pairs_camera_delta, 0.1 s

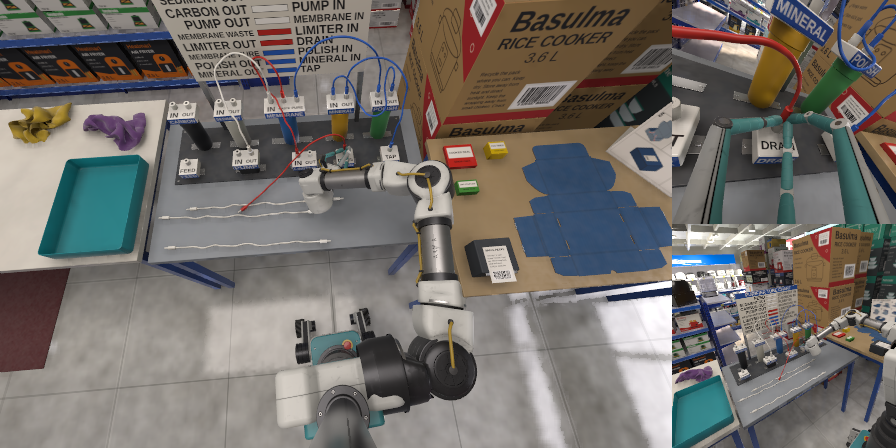R 34 -282 1079, 31 -70 64, 94 31 -12, 5, tips 0 -10 196, 10 6 198, 2 6 195. Base. Camera 1739, 0 -36 -93

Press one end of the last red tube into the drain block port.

position x=+5 y=-3 z=+1 rotation rx=-0.7 ry=+0.4 rz=+0.2 grip=+11 thumb thumb_x=+0 thumb_y=-8 thumb_z=+3 index index_x=+5 index_y=+3 index_z=+1 middle middle_x=-16 middle_y=+4 middle_z=+5 | base forward=+0 left=+0 turn_left=+0.0
